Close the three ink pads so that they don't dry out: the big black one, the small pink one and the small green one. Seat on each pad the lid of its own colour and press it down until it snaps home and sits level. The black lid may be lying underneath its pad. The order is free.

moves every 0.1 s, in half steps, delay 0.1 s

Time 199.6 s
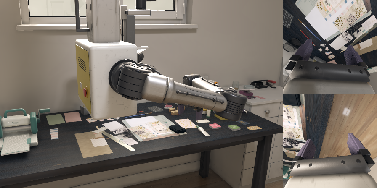C517 R561628573500600508574506433094e582584490 L496610648509600503457506410094e414578667

hold
B501500502
B502500506
B504500512
B506500518
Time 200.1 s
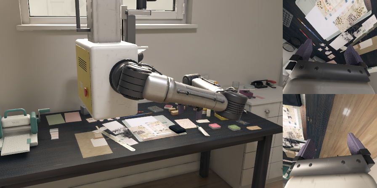C517 R561628574500600508574506433094e583584491 L495610648509600503458506409094e414578666

B508499524
B510499530
B512500536
B514499542
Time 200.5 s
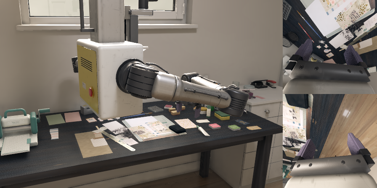C517 R560628585499600508580506441094e590584505 L488610653508600504467506406094e404578663

B517497547
B519497552
B521496556
B524494560
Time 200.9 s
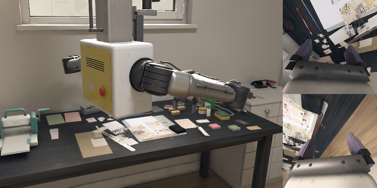C517 R558628599498600508588506452094e597584521 L477610657508600505480506402094e394578657

B526492565
B528490569
B530488572
B532485575
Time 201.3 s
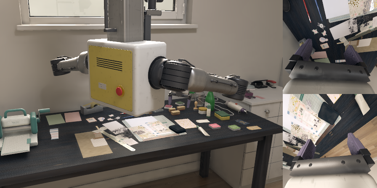C517 R553628619496600507595506471094e606584550 L462610659507600506500506400094e381578643

B533482578
B533480580
B533477581
B532474583
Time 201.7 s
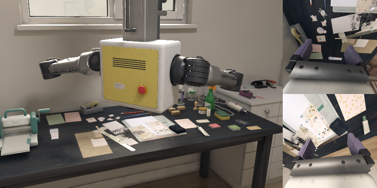C517 R544628641494600506600506497094e615584593 L446610656505600508527506404094e372578616

B531471584
B530469585
B528467585
B525466584
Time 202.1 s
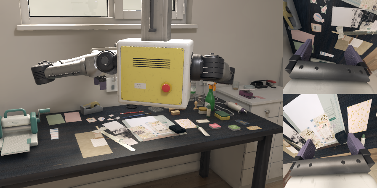C517 R536628654493600504598506520094e615584619 L437610646503600509548506412094e373578594

B523465583
B520464582
B517464581
B514465578
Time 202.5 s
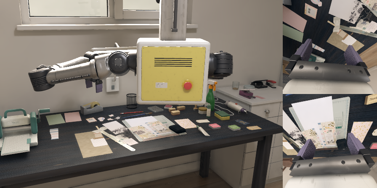C517 R523628662492600502588506547094e608584655 L431610627500600509571506430094e386578556

B511466575
B509468572
B506469569
B504471566
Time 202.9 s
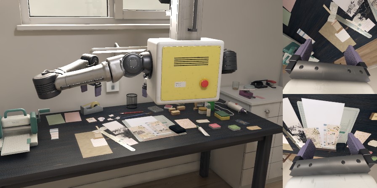C517 R514628663492600501577506563094e600584670 L430610609498600509583506445094e398578534

B503474562
B501477557
B500479552
B499482547
